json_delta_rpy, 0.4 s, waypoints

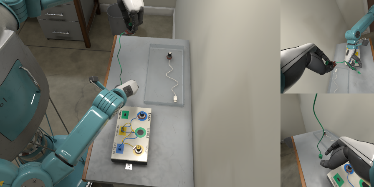R 416 196 113, -42 42 -80, 73 68 -2, 12, tips 15 27 124, 15 66 126, 6 43 74. L 447 251 370, 0 0 -100, -78 63 0, 3, tips 15 -33 124, 16 -58 125, 7 -45 63. Base. Camera 605 -290 839, -13 55 -83, 97 23 0

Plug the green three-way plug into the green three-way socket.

{"right": {"position": {"x": -1.1, "y": 5.6, "z": -5.1}, "rotation": {"roll": 0.1, "pitch": -0.1, "yaw": 0.2}, "thumb": {"thumb_x": -0.2, "thumb_y": -0.1, "thumb_z": 0.0}, "index": {"index_x": -0.2, "index_y": -0.1, "index_z": 0.0}, "middle": {"middle_x": 0.1, "middle_y": 0.2, "middle_z": -0.4}}, "left": {"position": {"x": 0.0, "y": -0.1, "z": 0.1}, "rotation": {"roll": -0.1, "pitch": -0.3, "yaw": 0.1}, "grip": 0.00, "thumb": {"thumb_x": 1.8, "thumb_y": -13.5, "thumb_z": -4.4}, "index": {"index_x": 2.6, "index_y": 13.2, "index_z": -4.7}, "middle": {"middle_x": 0.0, "middle_y": -0.1, "middle_z": 0.0}}, "base": {"forward": -0.1, "left": -0.1, "turn_left": 0.0}}
